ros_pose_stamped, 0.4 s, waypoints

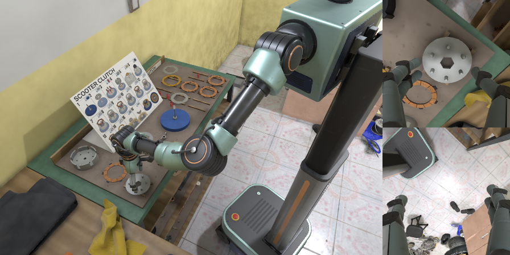R 286 -276 158, 0 0 -100, 87 -50 0, 126, tips 0 -75 146, 12 74 147, -12 74 147. L 360 575 62, 0 0 -100, -77 64 -1, 82, tips 0 50 146, 12 -49 147, -12 -49 147. Base. Camera -224 815 940, 52 -48 -71, -69 -73 -1
right_pose: {position: {x: 0.2859, y: -0.2756, z: 0.1584}, orientation: {x: 0.865, y: 0.502, z: 0.000, w: 0.002}}
right_gripper: {position: 0.1261}
right_thumb: {thumb_x: 0.0000, thumb_y: -0.0749, thumb_z: 0.1456}
right_index: {index_x: 0.0115, index_y: 0.0737, index_z: 0.1467}
right_middle: {middle_x: -0.0115, middle_y: 0.0737, middle_z: 0.1467}
left_pose: {position: {x: 0.3595, y: 0.5753, z: 0.0619}, orientation: {x: -0.422, y: 0.907, z: -0.003, w: 0.001}}
left_gripper: {position: 0.0822}
left_thumb: {thumb_x: 0.0000, thumb_y: 0.0502, thumb_z: 0.1456}
left_index: {index_x: 0.0115, index_y: -0.0490, index_z: 0.1470}
left_middle: {middle_x: -0.0115, middle_y: -0.0490, middle_z: 0.1470}
base: {forward: 0.0000, left: 0.0000, turn_left: 0.000}

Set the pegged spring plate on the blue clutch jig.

right_index: {index_x: 0.0115, index_y: 0.0736, index_z: 0.1468}
right_middle: {middle_x: -0.0115, middle_y: 0.0736, middle_z: 0.1468}
left_pose: {position: {x: 0.3621, y: 0.5737, z: 0.0393}, orientation: {x: -0.422, y: 0.907, z: -0.003, w: 0.001}}
left_gripper: {position: 0.0821}
left_thumb: {thumb_x: 0.0000, thumb_y: 0.0507, thumb_z: 0.1459}
left_index: {index_x: 0.0115, index_y: -0.0486, index_z: 0.1469}
left_middle: {middle_x: -0.0115, middle_y: -0.0486, middle_z: 0.1469}
base: {forward: -0.0001, left: -0.0001, turn_left: 0.000}
